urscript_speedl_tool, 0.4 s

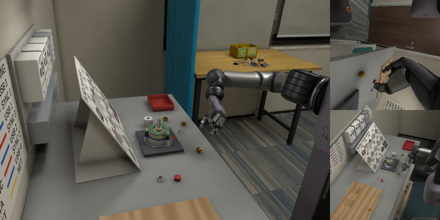R 160 463 819, -58 71 -41, 58 0 -82, 20, tips 13 17 105, 13 62 106, 5 36 62, -8 34 55. Base. Camera 546, 2 43 90, 100 -4 0

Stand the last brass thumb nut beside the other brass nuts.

speedl(in_tool([0.056, 0.001, 0.056, 0.00, 0.00, 0.00]), a=5)
rq_move(192)
set_thumb([0.000, 0.000, 0.000])
set_index([0.000, 0.000, 0.000])
set_middle([0.000, 0.000, 0.000])
set_ring([0.000, 0.000, 0.000])
set_base([0.000, 0.000, 0.000])
